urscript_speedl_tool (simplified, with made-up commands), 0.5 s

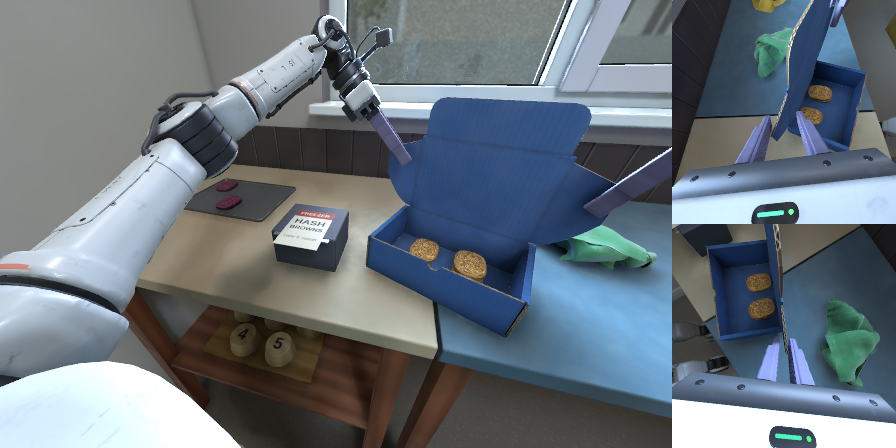R 403 163 309, -21 93 31, 83 0 55, 16. L 147 146 511, 64 76 -10, -15 0 -99, 47. Base. Head 34 33. Camera 350, 0 54 84, 100 0 0

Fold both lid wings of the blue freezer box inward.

right: speedl(in_tool([0.000, 0.000, 0.000, 0.00, 0.00, 0.00]), a=5)
right: rq_move(254)
left: speedl(in_tool([-0.001, -0.001, 0.000, 0.00, 0.00, 0.00]), a=5)
left: rq_move(255)
set_base([0.000, 0.000, 0.000])
set_head([0.00, 0.00])
